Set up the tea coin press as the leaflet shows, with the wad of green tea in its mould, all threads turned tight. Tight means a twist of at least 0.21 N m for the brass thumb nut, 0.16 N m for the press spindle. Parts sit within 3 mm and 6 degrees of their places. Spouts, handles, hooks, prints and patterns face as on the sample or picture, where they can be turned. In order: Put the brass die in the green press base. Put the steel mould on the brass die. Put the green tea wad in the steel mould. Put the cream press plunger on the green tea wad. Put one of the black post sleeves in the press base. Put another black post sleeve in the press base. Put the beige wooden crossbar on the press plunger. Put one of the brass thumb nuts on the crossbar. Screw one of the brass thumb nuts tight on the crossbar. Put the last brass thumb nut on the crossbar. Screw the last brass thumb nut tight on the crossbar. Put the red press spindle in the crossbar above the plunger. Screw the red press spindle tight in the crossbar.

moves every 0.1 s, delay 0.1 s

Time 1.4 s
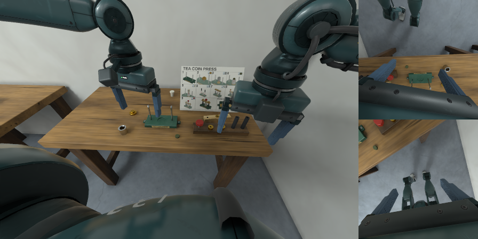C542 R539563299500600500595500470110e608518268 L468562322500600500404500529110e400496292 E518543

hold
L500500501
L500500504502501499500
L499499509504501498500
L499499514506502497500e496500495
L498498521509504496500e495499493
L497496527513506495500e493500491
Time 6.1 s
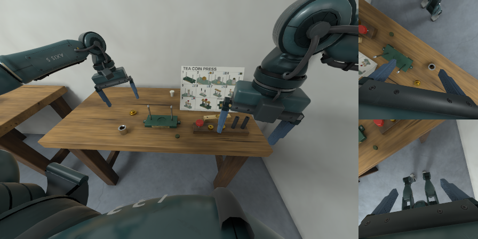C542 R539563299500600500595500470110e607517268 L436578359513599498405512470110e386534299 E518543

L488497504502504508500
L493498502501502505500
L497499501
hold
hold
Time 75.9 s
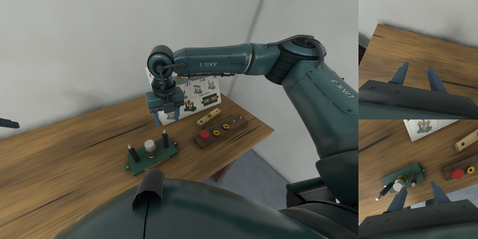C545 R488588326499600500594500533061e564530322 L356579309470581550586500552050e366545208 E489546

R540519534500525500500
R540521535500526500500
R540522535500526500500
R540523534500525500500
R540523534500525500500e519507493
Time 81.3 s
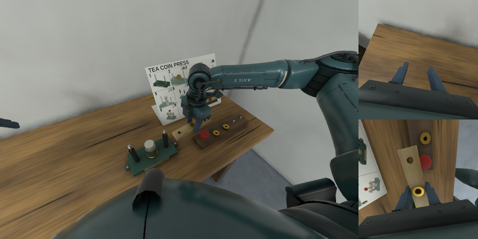C545 R511599327500600501559501419036e585536316 L356579309470581550586500552050e366545207 E489546

R469488460500502500500
R463487464500502501500
R459488469500503501500
R455488474499503500500
R455489479499502500500
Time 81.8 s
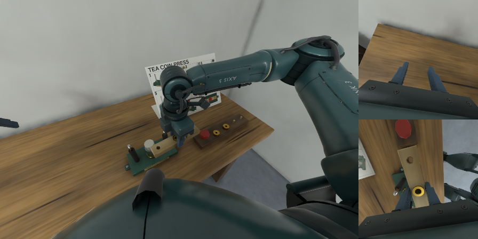C545 R494592307500600501555501416036e567530321 L356579309470581550586500552050e366545208 E489546

R459490483500502501500
R465492486
R475494490500501500500
R483496494
R492498498
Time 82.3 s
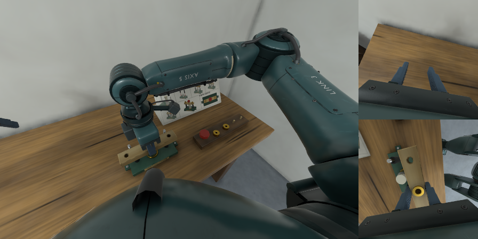C545 R474587298500600500552500415036e546527321 L356579309470581550586500552050e366545208 E489546

R498499499500500501500
hold
hold
R499501508
R497502517
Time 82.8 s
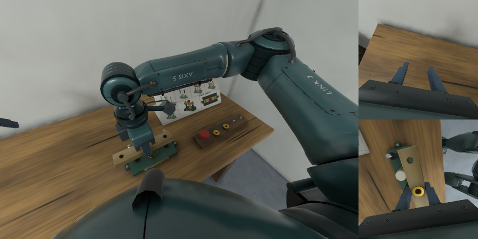C545 R472587297499600500552501415036e544527321 L356579309470581550586500552050e366545207 E489546

R496503525
R495504529
R495505528
R496507523
R497510514500500500500
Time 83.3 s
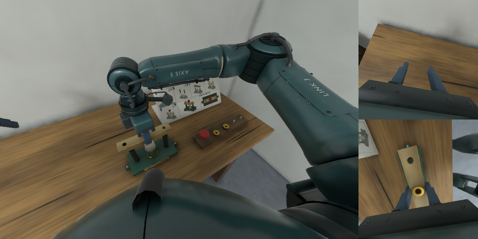C545 R470589309500600500552500415036e545529321 L356579309470581550586500552050e366545207 E489546

R498512506
R499511501
R500510500
R500512500
R500514500
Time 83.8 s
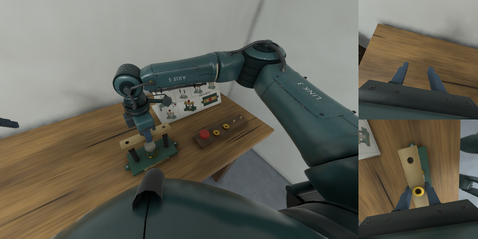C545 R469594313500600500552500415036e544533322 L356579309470581550586500552050e366545207 E489546

R500514500e497503500
R500512500
R500508500
R500506500
R500503500
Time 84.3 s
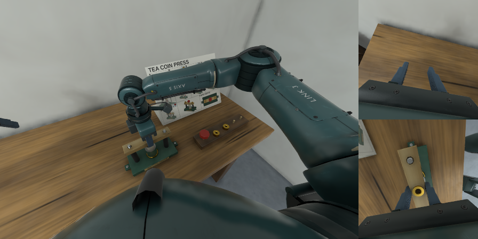C545 R469601313500600500552500415036e544535322 L356579309470581550586500552050e366545207 E489546

hold
hold
R500501500500500500512
hold
hold
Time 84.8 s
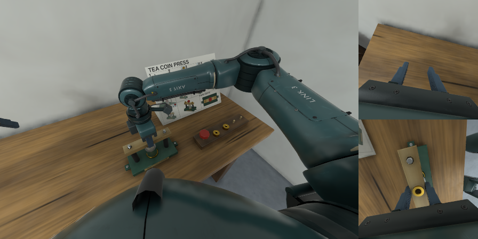C545 R469602313500600500552500415041e543535322 L356579309470581550586500552050e366545208 E489546

hold
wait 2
R500496500
R500488500
R500477500
R501469500500499500500
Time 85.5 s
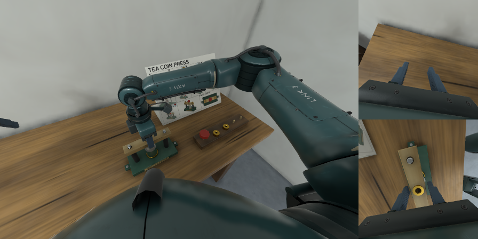C545 R469600313499600500552500415048e544535322 L356579309470581550586500552050e366545207 E489546

R506469501500497500507
R515477504500496499500
R528486509500496500500
R541495513499495500500
R550501516500495500500
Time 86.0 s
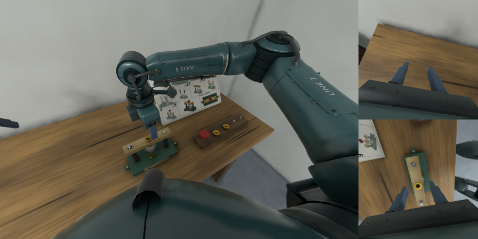C545 R475587315500600500556500417055e550528322 L356579309470581550586500552050e366545208 E489546

R553505516500494500500
R553508516500494499500
R554510517500494499500
R554511517500494499500e550506484
R554511517500494500500e549505480
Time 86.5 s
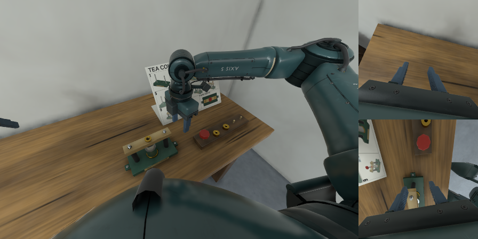C545 R502590323499600500564501423055e578532319 L356579309470581550586500551050e366545207 E489546

R553511517500494500500
R553513516500494499500
R552516516500494499500
R550518516500494500500
R542523513500495500500
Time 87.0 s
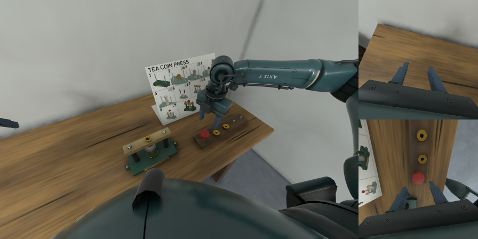C545 R529596332499600500572501431055e601536307 L356579309470581550586500552050e366545207 E489546

R528527509500495499500
R514526505500496499500
R505521502
R501513501500499500500
R500506500
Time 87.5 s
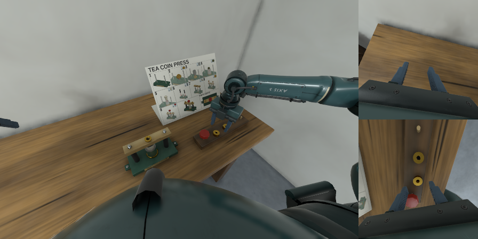C545 R543608337500600500577500437055e608542301 L356579309470581550586500552050e366545207 E489546

hold
hold
hold
R499506500500500500490
R499513500
R499518500e497503503
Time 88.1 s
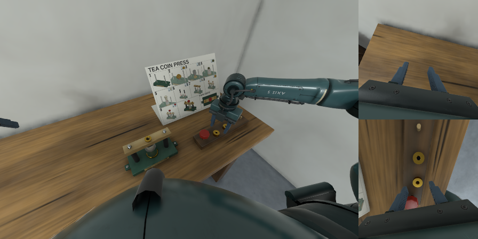C545 R542611337500600500578500437051e608542302 L356579309470581550586500552050e366545208 E489546

R499519501
R499516501
R499512500
R500507500
R500504500
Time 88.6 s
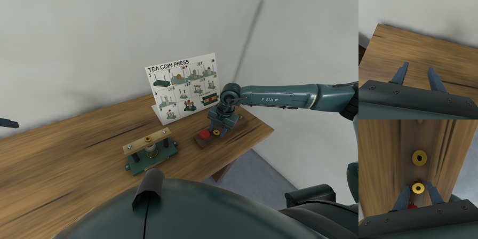C545 R542619337500600500578500437045e607545303 L356579309470581550586500552050e366545207 E489546

R500502500
hold
hold
R500500500500500500460
R500500500500500500460
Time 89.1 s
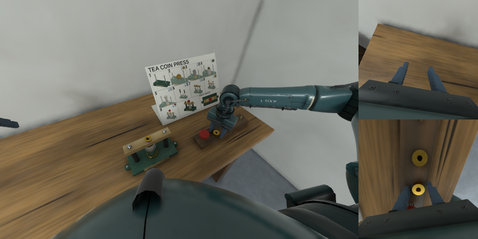C545 R542620337500600500578500437044e607545303 L356579309470581550586500552050e366545208 E489546

R500500500500500500461
hold
hold
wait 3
R500492500
R500482500500498500500
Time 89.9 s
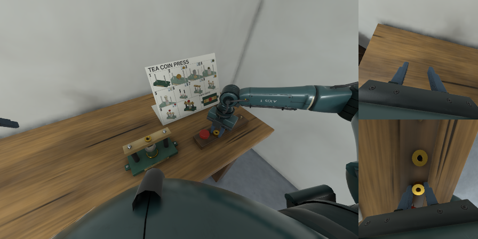C545 R542620337500600500578500437029e606545303 L356579309470581550586500552050e366545207 E489546

R499468500500490500500
R498460499500481500500
R493459497500477500500
R486465494500477500500
R474470491500475500500e484486513
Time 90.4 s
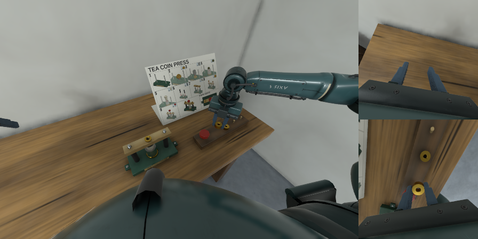C545 R540603336500600500592500460029e608540302 L356579309470581550586500552050e366545208 E489546

R463476487500473499500e477487519 Le501501500
R455481483500471499500e468487523
R451486482500470500500
R448488482500469501500
R448490481500469501500
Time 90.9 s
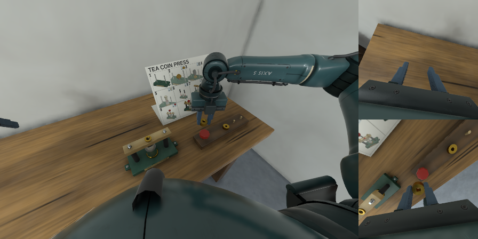C545 R519592328500600500599500510029e595533311 L356579309470581550586500552050e366545208 E489546

R449492481500469500500
R447492481500469500500
R447493481500469500500
R448493481500469500500e449495510
R448494481500469501500e449495506
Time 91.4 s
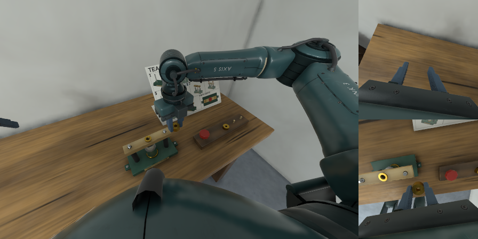C545 R492588318501600500578499562029e570531321 L356579309470581550586500552050e366545208 E489546

R448494482500469501500e448496502
R448494481500469501500
R448493481500469500500
R455494483500473500500
R462496486500477501500
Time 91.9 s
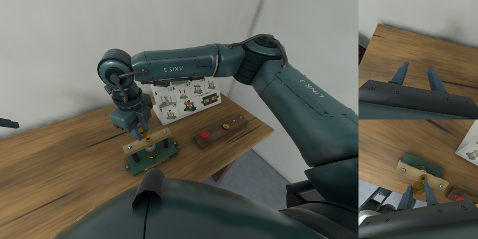C545 R465585308501600500534500594029e542530321 L356579309470581550586500552050e366545208 E489546

R472497490500483501500
R482498494500489500500
R492498497500495500500
R497499499
hold
